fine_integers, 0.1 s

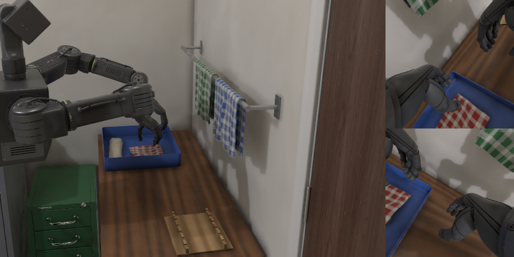R 506 137 157, -8 19 -98, 92 -37 -15, 40, tips 12 13 104, 18 65 105, 4 66 105, -11 66 102, -23 68 92. L 573 262 156, -20 -3 -98, -80 58 15, 40, tips 12 -13 104, 18 -65 105, 3 -66 105, -11 -66 102, -23 -68 92. Base. Camera -13 -1437 781, 38 86 -33, 92 -40 2
50566,13684,15678,-24453,-16255,-524,4015,1223,1299,10437,1795,6548,10532,366,6599,10542,-1100,6605,10213,-2278,6776,9198,57347,26189,15578,13521,-26155,-1014,3977,1249,-1316,10418,1763,-6545,10503,290,-6561,10544,-1075,-6628,10220,-2284,-6788,9150,0,0,0

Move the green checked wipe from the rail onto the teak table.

51299,10970,18383,-24715,-17032,-1379,4034,1240,1360,10438,1793,6566,10533,369,6606,10538,-1096,6563,10217,-2284,6827,9195,57677,24238,18255,14439,-26374,84,3966,1309,-1347,10416,1757,-6480,10504,293,-6568,10540,-1073,-6646,10223,-2290,-6819,9148,7,-3,1
